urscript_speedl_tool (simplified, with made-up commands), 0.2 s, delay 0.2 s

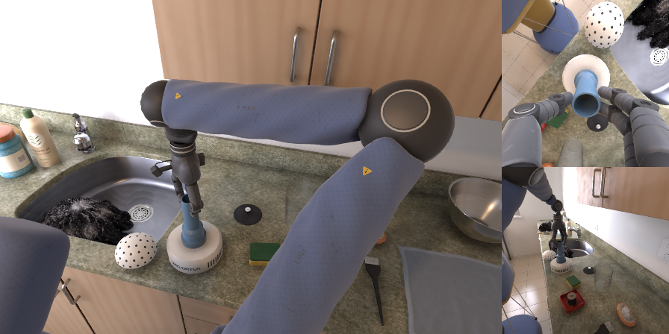R -153 620 622, 0 100 -1, -46 1 89, 40, tips 0 -32 176, 15 31 178, -15 30 178. Camera 1748, 1 62 79, 100 -2 0

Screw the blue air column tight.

speedl(in_tool([-0.001, 0.001, 0.002, 0.01, 0.00, -1.78]), a=5)
rq_move(159)
set_thumb([0.000, 0.005, 0.000])
set_index([0.000, 0.000, 0.000])
set_middle([0.000, 0.000, 0.000])
